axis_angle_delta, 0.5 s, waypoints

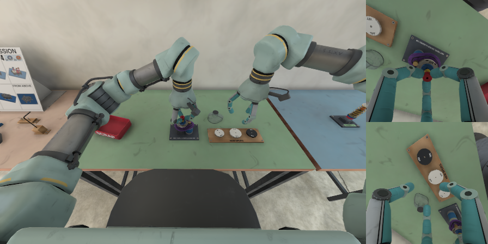R 458 -235 110, 0 0 -100, -50 86 0, 61, tips 0 -39 146, 33 19 147, -33 19 147. L 447 4 89, 0 0 -100, -84 54 0, 14, tips 0 16 132, 13 -7 133, -12 -8 132. Base. Head 0 48. Camera 104 -1 456, 66 1 -75, 1 -100 0

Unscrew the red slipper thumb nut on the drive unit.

right position: 0.0 0.0 0.0; gripper: 6.1; thumb: 0.0 -0.1 0.1; index: 0.0 0.0 0.0; middle: -0.1 0.0 0.0
left position: 0.0 0.0 0.0; rotation: 0.00 -0.01 -1.00 38.0; gripper: 2.3; thumb: 0.0 0.4 -0.1; index: 0.4 -0.3 0.0; middle: -0.4 -0.3 0.0
base: 0.0 0.0 0.0
